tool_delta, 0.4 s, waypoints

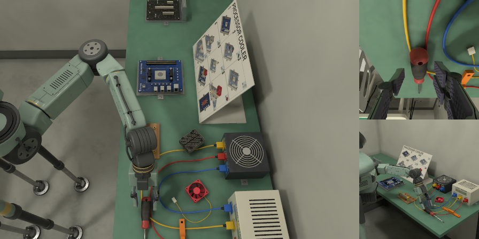R -82 892 184, 0 87 -50, 100 0 1, 50. Camera 1745, 3 87 48, 100 -3 0

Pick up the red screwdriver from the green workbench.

R500500530500500500500
